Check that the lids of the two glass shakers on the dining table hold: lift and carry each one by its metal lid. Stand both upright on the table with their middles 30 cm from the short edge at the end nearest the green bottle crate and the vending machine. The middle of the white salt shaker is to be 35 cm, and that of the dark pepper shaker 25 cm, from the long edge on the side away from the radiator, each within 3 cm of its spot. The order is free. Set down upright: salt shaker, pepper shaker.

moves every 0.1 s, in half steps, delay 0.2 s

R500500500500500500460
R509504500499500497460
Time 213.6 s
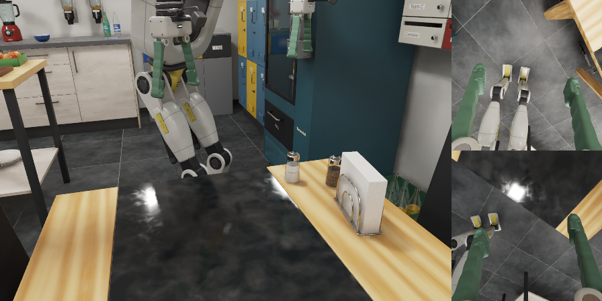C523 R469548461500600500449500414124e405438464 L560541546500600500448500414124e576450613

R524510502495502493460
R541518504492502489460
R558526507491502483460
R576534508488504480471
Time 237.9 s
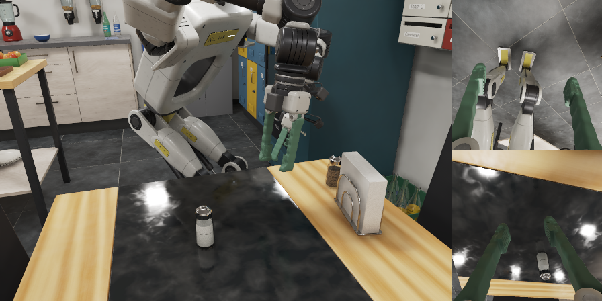C523 R529584433489599493552500415056e474484464 L548632553475596514448499414124e588539607

R550490534510528478500
R551490535508530477500
R551488535507530479500
R553488536505528478500
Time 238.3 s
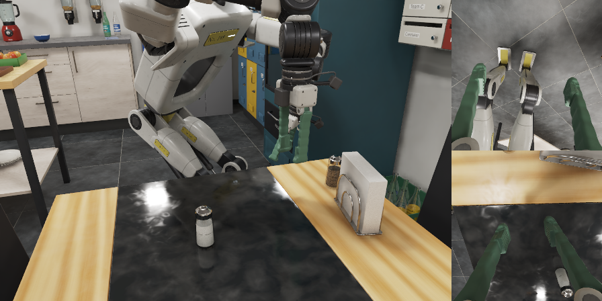C523 R540582440503600501532500405056e470485462 L548632553475596514448499414124e588539607

R553488536505528478500
R553488536504530477500e473526483
R553488536502528476500
R547492531503524479500
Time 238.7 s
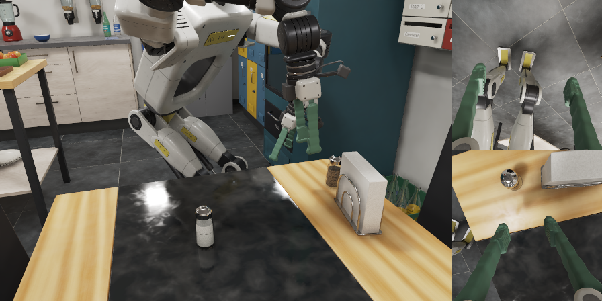C523 R552580448519598502511500401056e466489459 L548632553475596514448499414124e588539607

R540492527502520480500
R531494519502516485500
R520496513500510491500
R512498507500506496500
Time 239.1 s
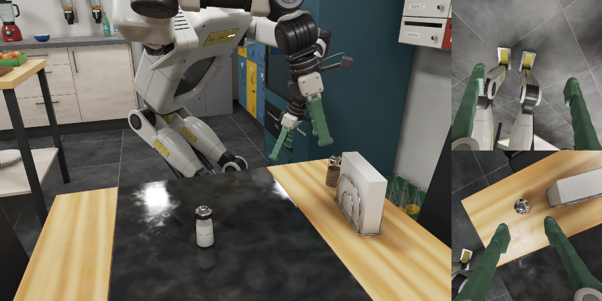C523 R560578454533594498495500400056e462491457 L548633553475596514448499414124e588539607

R505500503499502497500
hold
hold
R505516498
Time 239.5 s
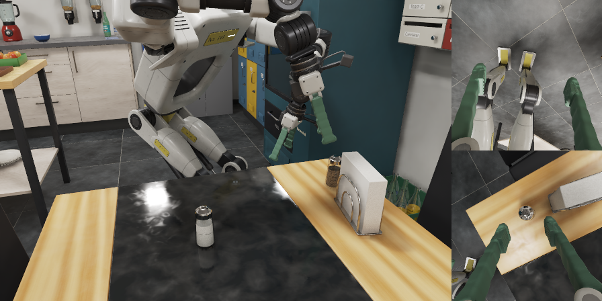C523 R562578455535594497492500400056e462492457 L548633553475596514448499414124e588539607

R512532500
R519550499
R522558498
R522554498
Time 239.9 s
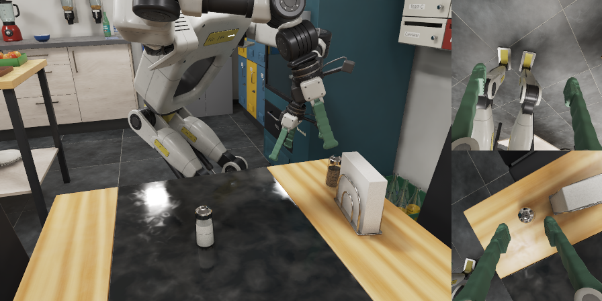C523 R565586455535594497492500400056e465494457 L548633553475596514448499414124e588539607

R517544498
R509530500
R504518500
R503508499
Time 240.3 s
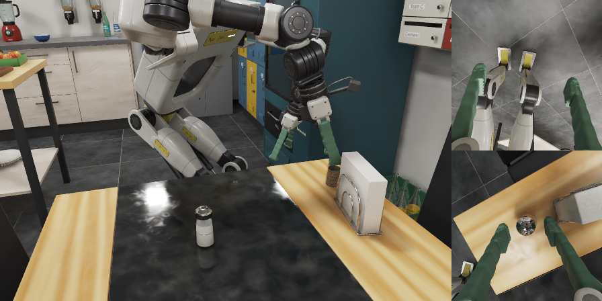C523 R568594455535594497492500400056e470499457 L548633553475596514448499414124e588539607

hold
hold
hold
R500498500500500500460
R500500500500500500460
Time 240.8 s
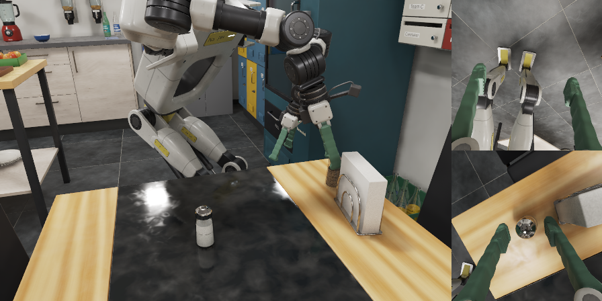C523 R568595455535594497492500400056e470499457 L548633553475596514448499414124e588539607

R500500500500500500460
R500500500500500500460
R500500500500500500467
hold
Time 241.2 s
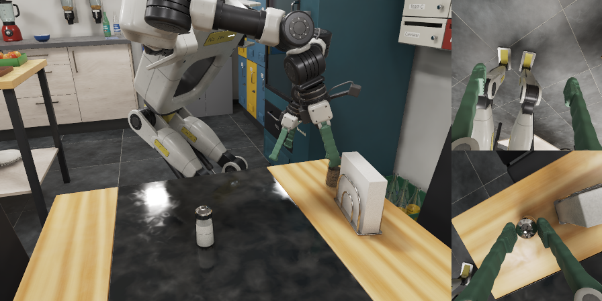C523 R568595455535594497492500400032e470499457 L548633553475596514448499414124e588539607

R500494500
R500484500
R500474500e496496500
R500466500
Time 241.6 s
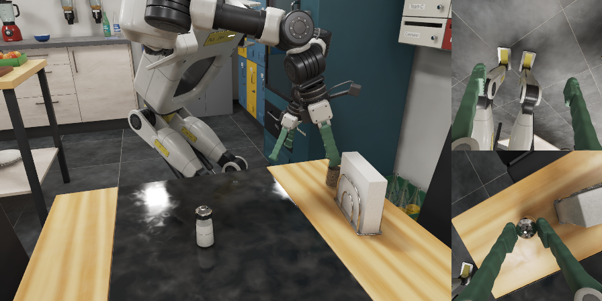C523 R568593455535594497492500400032e470498457 L548633553475596514448499414124e588539607

R500464500
R500464500
R500474500
hold
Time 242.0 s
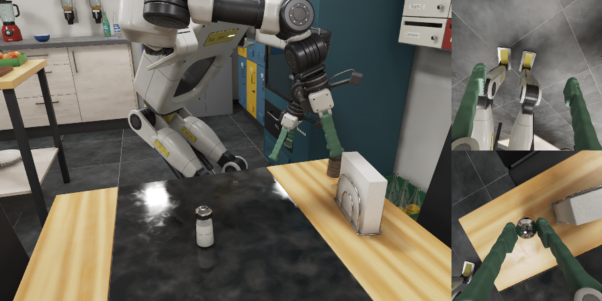C523 R568586455535594497492500400032e469496458 L548633553475596514448499414124e588539607

hold
hold
hold
R485498494500498500500
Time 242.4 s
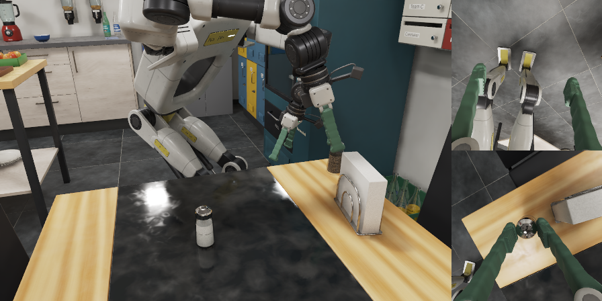C523 R568585455535594497492500400032e469495458 L548633553475596514448499414124e588539607

R468496487500496500500
R451494482500496500500
R437494477500494500500
R421496472500492500500
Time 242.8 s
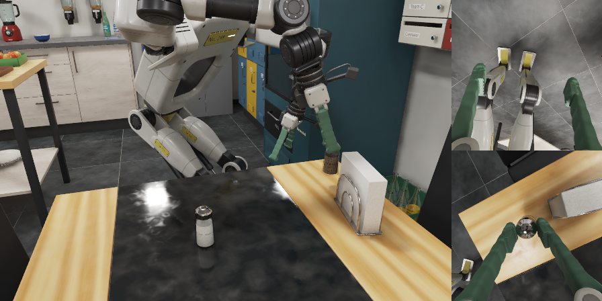C523 R562584452535594498494500400032e463495456 L548633553475596514448499414124e588539607

R408496467502490501500
R399496467502490501500
R396496465500490500500
R398498466500490500500e402530499
